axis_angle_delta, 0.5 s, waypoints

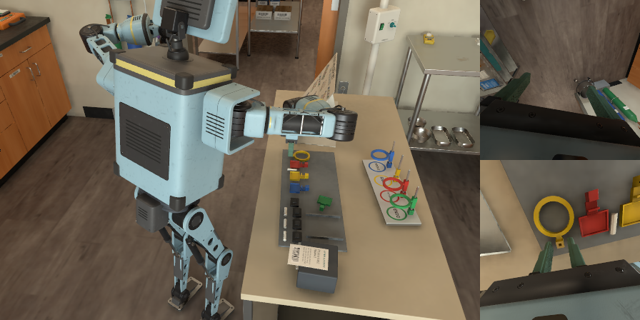R 388 -246 30, -1 -1 -100, -88 -48 2, 29. L 336 401 245, 8 22 -97, -6 97 21, 110. Base. Camera -784 -903 992, 62 50 -60, 62 -79 -1

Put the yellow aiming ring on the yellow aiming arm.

right position: 0.0 0.0 -0.8; rotation: -0.12 -0.91 0.41 0.1
left position: 0.0 0.0 0.0
base: 0.0 0.0 0.0
